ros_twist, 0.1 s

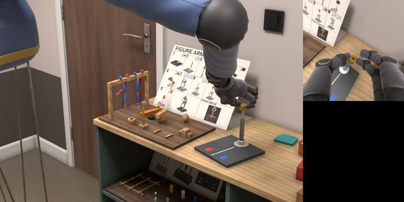R 762 -549 186, 78 1 -63, 23 -93 27, 21, tips 0 -20 178, 15 29 178, -15 17 178. Base. Camera -769 -1289 825, 75 56 -35, 60 -80 -1

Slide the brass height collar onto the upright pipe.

twist: {linear: {x: 0.004, y: -0.002, z: -0.088}, angular: {x: 0.00, y: 0.00, z: 0.00}}
gripper: {position: 0.005}
thumb: {thumb_x: 0.000, thumb_y: 0.000, thumb_z: 0.000}
index: {index_x: 0.000, index_y: 0.000, index_z: 0.000}
middle: {middle_x: 0.000, middle_y: 0.000, middle_z: 0.000}
cmd_vel: {linear: {x: 0.000, y: 0.000}, angular: {z: 0.00}}
